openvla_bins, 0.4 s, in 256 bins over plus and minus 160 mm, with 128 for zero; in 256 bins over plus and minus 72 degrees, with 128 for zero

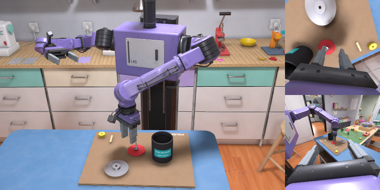R -356 -165 1351, 72 41 -55, -67 20 -72, 94. L -55 171 1164, 2 88 47, -67 -33 67, 43. Camera 773, -3 -88 -47

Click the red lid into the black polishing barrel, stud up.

128 128 128 128 128 128 255 139 128 126 128 128 128 118
